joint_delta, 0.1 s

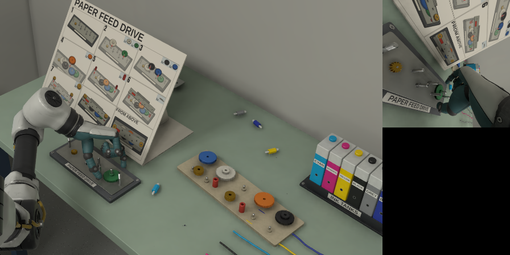R joints 34 1 65 -49 -98 41, 494 -372 38, -46 -29 -84, 50 -86 2, 35, tips 14 12 124, 15 80 125, 6 44 67, -10 42 59, -22 41 53. Torso joints 348. Base. Camera -583 -401 1042, 77 -11 -63, -11 -99 5

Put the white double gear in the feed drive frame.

R491535583540498396499t501500500i500501500m500500506r500499504l501498505 B500500500
